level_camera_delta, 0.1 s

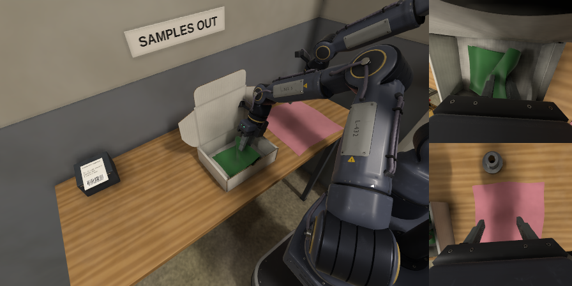R 315 505 719, -15 97 21, 82 0 57, 71. L 88 607 545, -29 94 -19, 77 35 53, 24. Base. Camera 650, -4 73 69, 100 5 0

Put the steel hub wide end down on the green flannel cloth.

R474508532 L503471499504500494500 B500500500
